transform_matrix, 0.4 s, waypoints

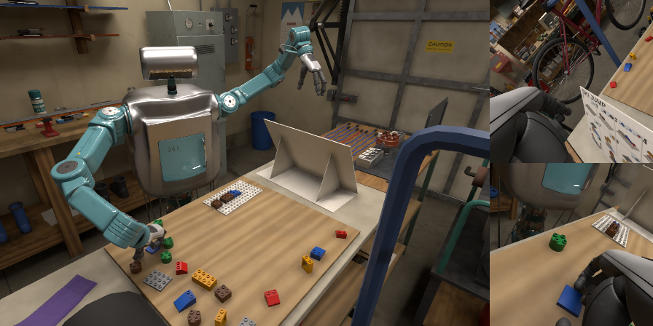R 478 -252 15, -23 -11 -97, -45 89 0, 28, tips 16 17 107, 16 76 108, 6 43 75. L 347 478 407, 0 0 -100, -100 0 0, 96, tips 15 12 123, 21 -106 124, 4 -106 125. Base. Camera 1198 -352 657, -76 47 -45, 52 85 1
right matrix: -0.863 -0.451 -0.227 0.478 -0.437 0.892 -0.113 -0.252 0.254 0.002 -0.967 0.015; gripper: 0.028; thumb: 0.016 0.017 0.107; index: 0.016 0.076 0.108; middle: 0.006 0.043 0.075
left matrix: 0.000 -1.000 0.004 0.347 -1.000 0.000 -0.001 0.478 0.001 -0.004 -1.000 0.407; gripper: 0.096; thumb: 0.015 0.012 0.123; index: 0.021 -0.106 0.124; middle: 0.004 -0.106 0.125
base: 0.000 0.000 0.000

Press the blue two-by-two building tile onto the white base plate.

right matrix: -0.863 -0.451 -0.227 0.477 -0.437 0.892 -0.114 -0.252 0.254 0.000 -0.967 0.045; gripper: 0.026; thumb: 0.016 0.018 0.107; middle: 0.006 0.043 0.074
left matrix: -0.001 -1.000 0.007 0.347 -1.000 0.001 0.000 0.478 0.000 -0.007 -1.000 0.407
